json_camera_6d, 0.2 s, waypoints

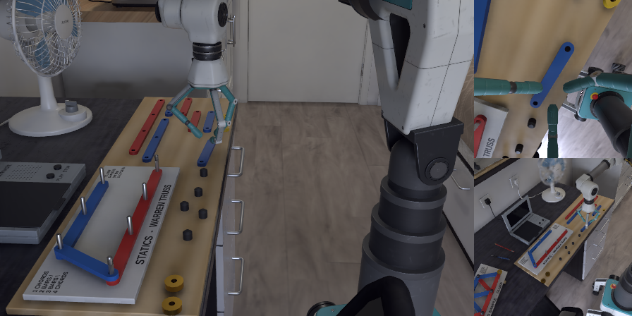R -60 -25 1136, 0 90 44, 99 7 -15, 31, tips 0 -22 167, 19 11 167, -19 11 167. Base. Camera 513, 0 -90 -44
{"arm": {"position": [-0.060, -0.025, 1.136], "rotation": [0.161, -0.431, 0.888, 0.987, 0.068, -0.147], "gripper": 0.031, "thumb": [0.000, -0.022, 0.167], "index": [0.019, 0.011, 0.167], "middle": [-0.019, 0.011, 0.167]}, "base": [0.000, 0.000, 0.000]}

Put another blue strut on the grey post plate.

{"arm": {"position": [-0.059, -0.014, 1.145], "rotation": [0.174, -0.436, 0.883, 0.985, 0.076, -0.157], "gripper": 0.031, "thumb": [0.000, -0.023, 0.167], "index": [0.019, 0.011, 0.167], "middle": [-0.019, 0.010, 0.167]}, "base": [0.000, 0.000, 0.000]}
